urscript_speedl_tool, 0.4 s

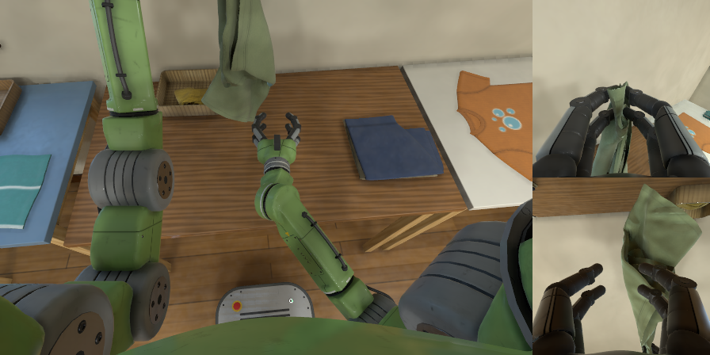R 26 542 454, 1 17 99, -100 0 1, 50, tips 18 -33 147, 18 33 146, -18 32 147, -18 -33 147. L -75 162 623, 51 7 86, 86 -14 -49, 0, tips 18 7 148, 18 -8 148, -18 -7 148, -18 9 148. Base. Head -5 62. Camera 802, 0 88 47, 100 0 0

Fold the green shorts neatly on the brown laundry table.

speedl(in_tool([0.000, 0.000, 0.000, 0.00, 0.00, 0.00]), a=5) # right
rq_move(153) # right
set_thumb([0.000, 0.000, 0.000]) # right
set_index([0.000, 0.000, 0.000]) # right
set_middle([0.000, 0.000, 0.000]) # right
set_ring([0.000, 0.000, 0.000]) # right
speedl(in_tool([0.000, 0.000, 0.000, 0.00, 0.00, 0.00]), a=5) # left
rq_move(255) # left
set_thumb([0.000, 0.000, 0.000]) # left
set_index([0.000, 0.000, 0.000]) # left
set_middle([0.000, 0.000, 0.000]) # left
set_ring([0.000, 0.000, 0.000]) # left
set_base([0.000, 0.000, 0.000])
set_head([0.00, 0.00])
